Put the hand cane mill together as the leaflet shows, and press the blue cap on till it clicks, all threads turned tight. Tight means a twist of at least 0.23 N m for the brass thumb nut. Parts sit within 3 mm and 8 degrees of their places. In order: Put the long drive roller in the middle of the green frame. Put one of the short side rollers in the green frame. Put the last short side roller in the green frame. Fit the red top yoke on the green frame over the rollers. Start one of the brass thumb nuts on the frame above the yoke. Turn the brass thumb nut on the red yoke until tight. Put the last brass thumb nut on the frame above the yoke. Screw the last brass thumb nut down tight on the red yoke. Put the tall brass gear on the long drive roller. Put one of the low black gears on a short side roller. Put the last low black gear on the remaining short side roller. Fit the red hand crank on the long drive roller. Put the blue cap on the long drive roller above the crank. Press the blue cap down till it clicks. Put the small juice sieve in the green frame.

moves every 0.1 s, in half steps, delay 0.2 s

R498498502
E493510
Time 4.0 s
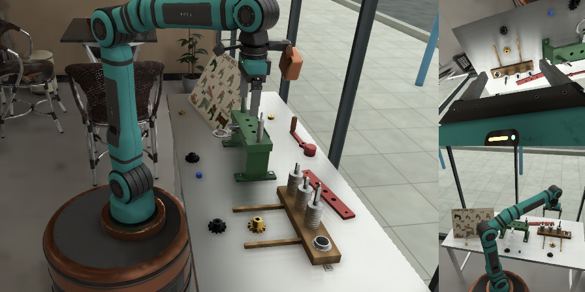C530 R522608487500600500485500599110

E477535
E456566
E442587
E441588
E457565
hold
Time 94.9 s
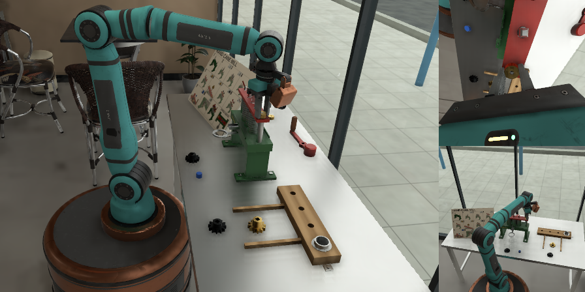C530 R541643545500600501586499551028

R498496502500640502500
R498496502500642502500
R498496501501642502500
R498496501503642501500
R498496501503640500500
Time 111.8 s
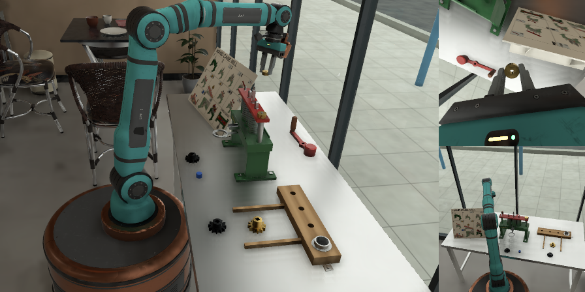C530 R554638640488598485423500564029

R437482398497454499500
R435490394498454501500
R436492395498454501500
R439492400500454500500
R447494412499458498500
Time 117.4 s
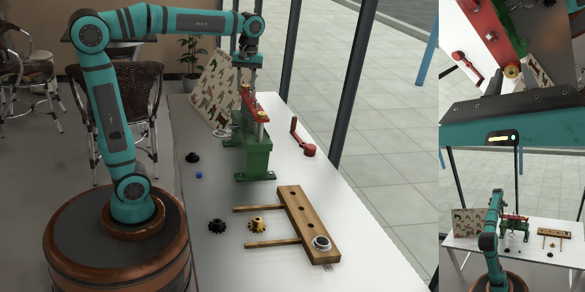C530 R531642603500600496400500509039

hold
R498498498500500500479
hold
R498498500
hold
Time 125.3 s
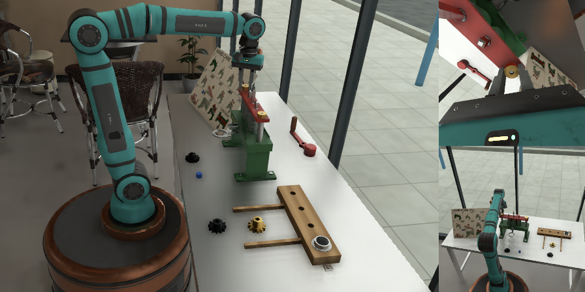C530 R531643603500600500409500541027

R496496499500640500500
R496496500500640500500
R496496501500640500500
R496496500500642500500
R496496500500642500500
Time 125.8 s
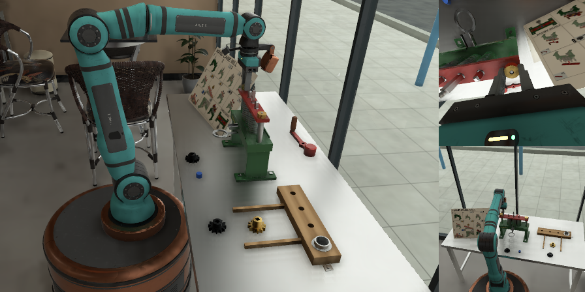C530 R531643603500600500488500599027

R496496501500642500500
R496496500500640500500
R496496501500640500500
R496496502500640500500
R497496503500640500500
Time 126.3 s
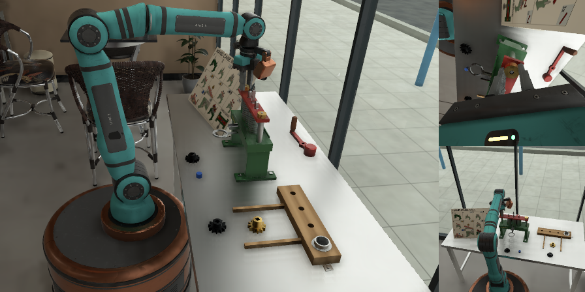C530 R531643603500600500580500560027

R498496502500640500500
R498496502500640500500
R498496502500642500500
R498496501500634500500
R498496501500594500500
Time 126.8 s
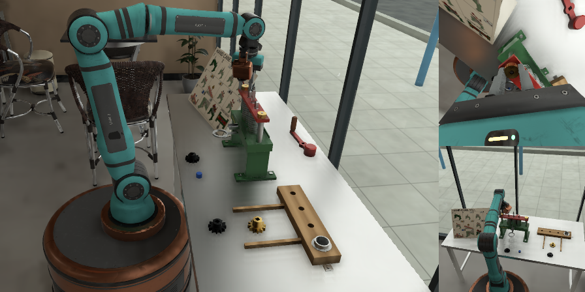C530 R531643603500600500592500461027

R499496501500542500510
R499496502500468500500
R499496502500410500500
R497496501500374500500
R497498500500362500500
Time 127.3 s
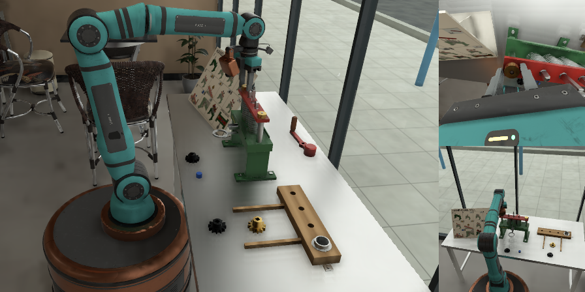C530 R531642603500600500557500418037

R497498500499360498500
R497498499499358498500
R498498498500358500500
R498498498500360500500
R498498500500360500500
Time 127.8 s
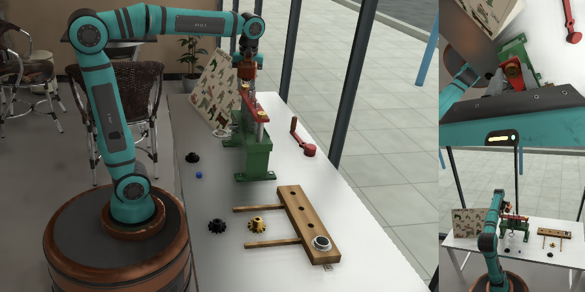C530 R531642603500600500600500501037

R498498499500360500500
R497498500500358500500
R499498499500360500500
R499498498500360500500
R497498499500360500500
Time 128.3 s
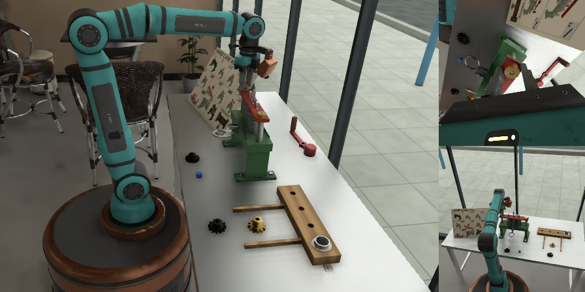C530 R531642603500600500549501587037

R498498500500360500500
R498498500500358500500
R498498499500360500500
R498498499500360500500
R499498499501360501500
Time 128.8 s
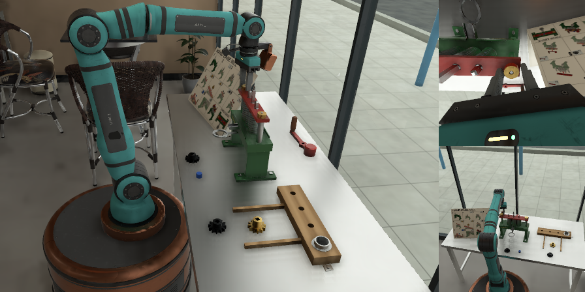C530 R531642603500600499450501586037

R499498498501358502500
R497498499501358502500
R498498500500360500500
R498498500500360500500
R498498500500360500500
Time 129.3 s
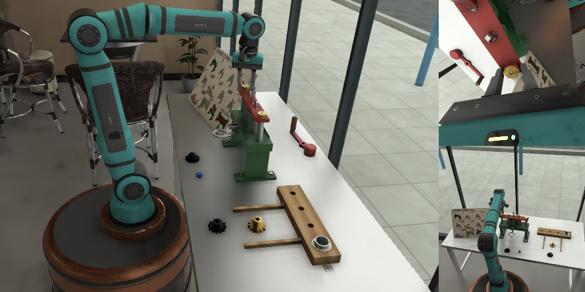C530 R531642603500600500400500500037

R498498499500360500500
R498498499500360500500
R499498499500360500500
R498498501498366501500
R498498501498406501500
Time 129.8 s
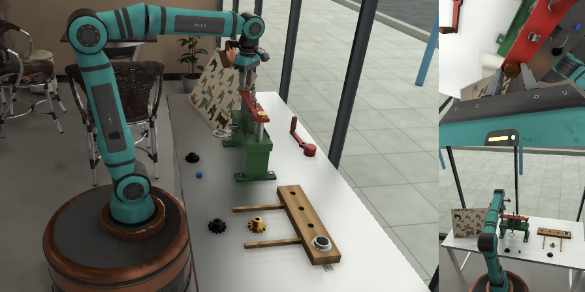C530 R531642603500600500449500414037

R498500500498450500500
hold
hold
hold
R498498500500548500481
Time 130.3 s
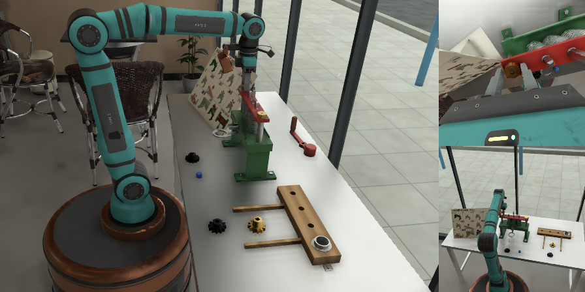C530 R531643603500600499510499401037

R498498500500594500500
R498498500502630498500
R498498500502638498500
R498498501502640499500
R497498499500642500500
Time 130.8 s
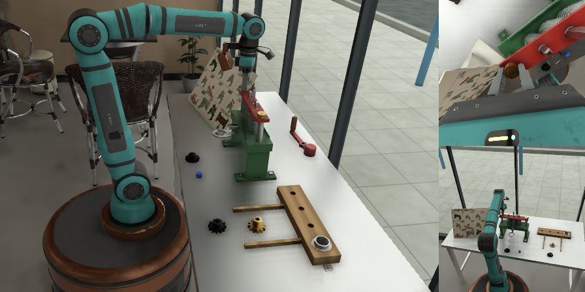C530 R531643603500600499469499405029

R497498500500642500500
R498496499501642498500
R498496499501640498500
R498496500500640498500
R498496500500640500500
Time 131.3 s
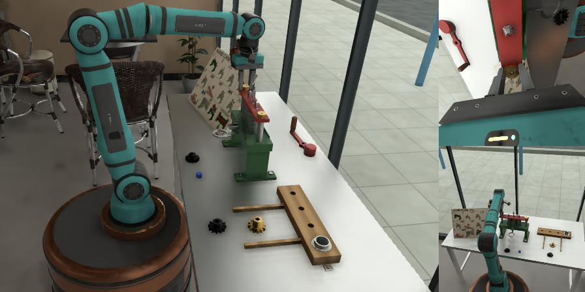C530 R531643603500600499402500479029

R498496498500642498500
R497496499499642498500
R497496500500642497500
R496496499501640499500
R496496500501640498500
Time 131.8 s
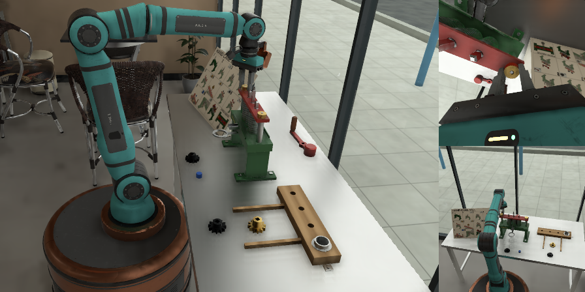C530 R531643603500600500433500574029

R496496501500640500500
R496496500500640500500
R496496500500640500500
R496496501500642500500
R496496500500642500500
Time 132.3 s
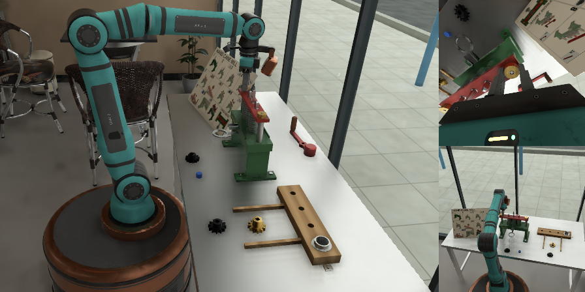C530 R531643603501600500530500595028

R497496500500642500500
R498496499500640500500
R498496499502640501500
R498496500502640500500
R496496498500640500500
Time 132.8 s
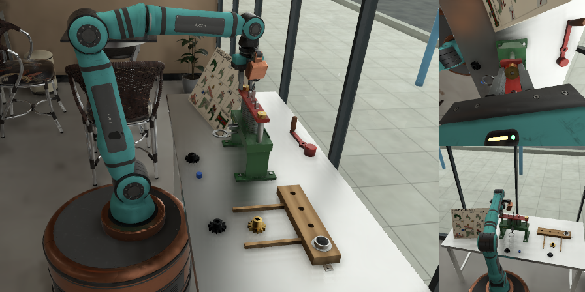C530 R531643604500600499598500522027

R496496499500642500500
R497496499500634500500
R496496498500596500500
R496496499500542500510
R496496499500468500500
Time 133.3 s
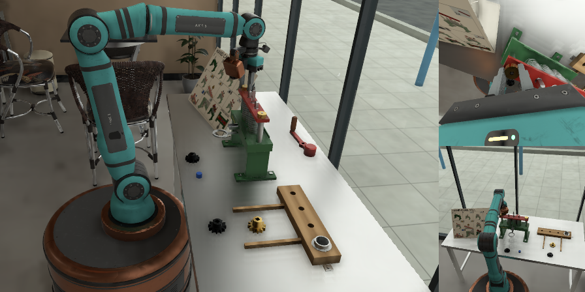C530 R531643603500600500569500427027

R496496500500410500500
R500498500500374500500
R500498500500362500500
R499498498500360500500
R497498499500358500500
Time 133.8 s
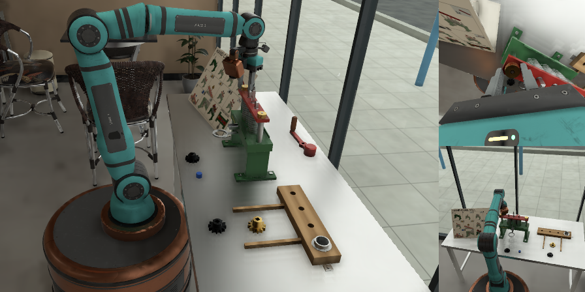C530 R531643603500600500582500442037

R498498498500358500500
R498498500500358500500
R498498500500360500500
R498498499500360500500
R498498499501360498500
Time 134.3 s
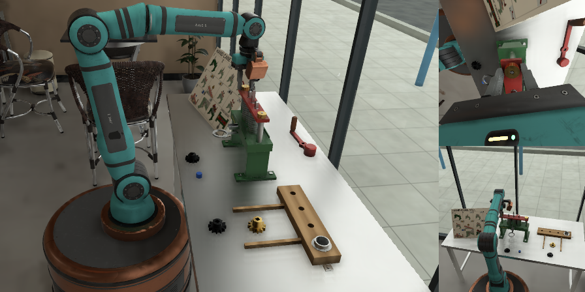C530 R531643603500600500591501542037

R497498500501360499500
R497498499500360500500
R497498499500360500500
R498498500500358500500
R498498500500358500500
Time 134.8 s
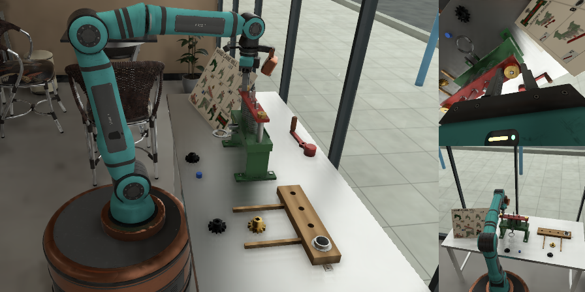C530 R531643603500600500521500598037

R498498499500360500500
R498498499500360500500
R499498499500360500500
R499498498500360500500
R497498499500360500500
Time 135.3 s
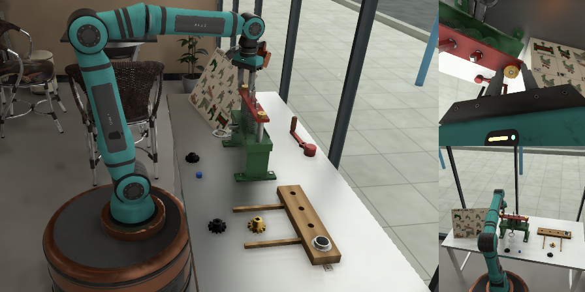C530 R531643603500600499419501559037

R498498500500360502500
R498498500500358502500
R498498500500358502500
R498498499500360500500
R498498499500360500500
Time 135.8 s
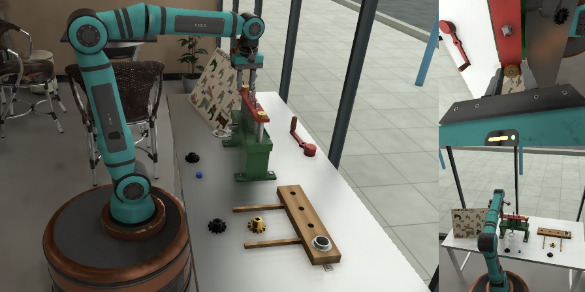C530 R531643603500600500408500460037

R499498499500360500500
R499498498500366500500
R498500501500406500500
R498500500500450500500
hold
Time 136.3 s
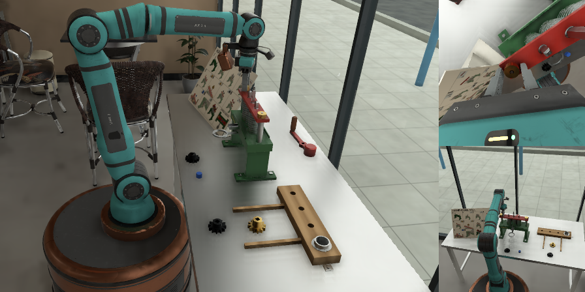C530 R531643603500600500488500401037

hold
hold
R498498500500544500481
R498498500500588500500
R498498500500624500500
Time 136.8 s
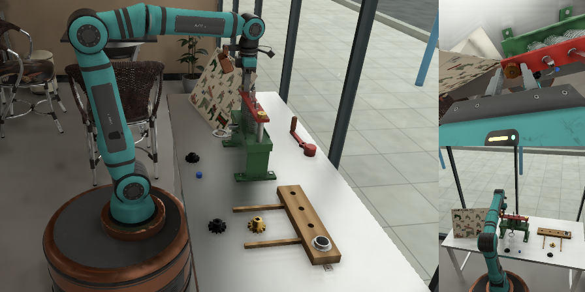C530 R531643603500600500510500401037

R498498498500630500500
R498498499500630500500
R499498498499630498500
R499498498499632498500
R498498499500632500500
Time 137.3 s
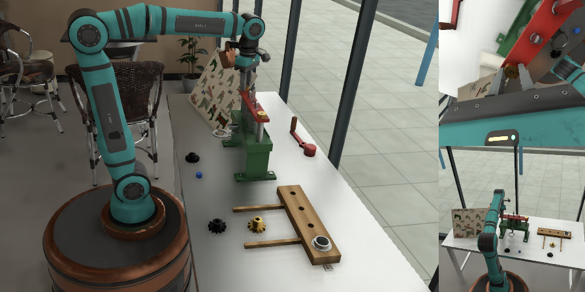C530 R531643603500600500437500422028

R498498499501632498500
R498498499501632498500
R498498500500632498500
R498498498500632498500
R498498499499632498500
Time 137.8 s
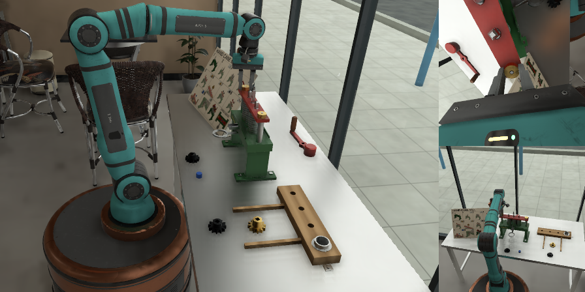C530 R531643603500600500400500509028

R497498499499632498500
R496498498500632500500
R496496499500630500500
R496496500500630500500
R496496501500630500500
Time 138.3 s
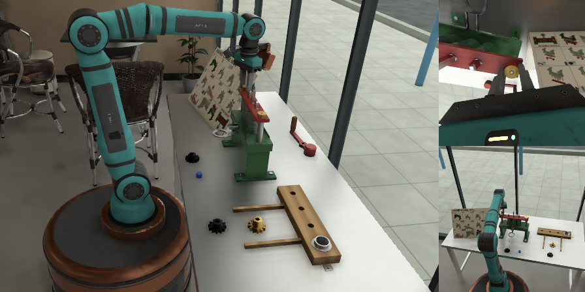C530 R531643603500600500452500587028

R496496500500632500500
R496496500500632500500
R496496501500632500500
R496496500500632500500
R496496501500632500500
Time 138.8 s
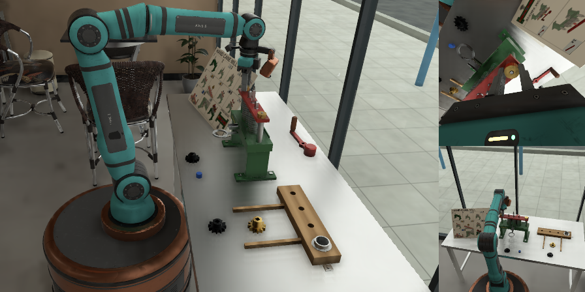C530 R531643603500600500545500589028

R496496502500632500500
R496496502500632500500
R497496501500630500500
R498496502500630500500
R498496502500630500500
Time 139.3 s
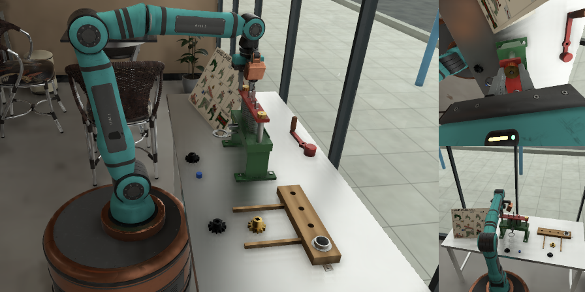C530 R531643603500600500599500513028

R499496502500632500500
R498496501500626500500
R498496501500588500500
R499496501501538499510
R499496502501468498500
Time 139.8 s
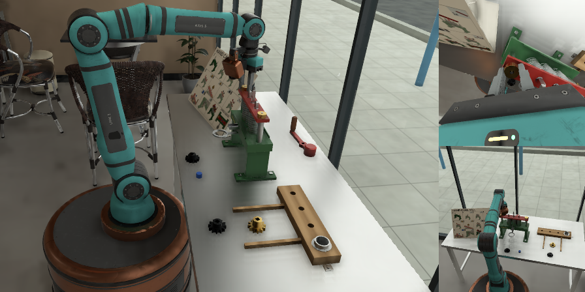C530 R531643603500600500567500426028

R497496501500412500500
R497498501500374500500
R499498499500360500500
R499498498500358500500
R497498499500358500500
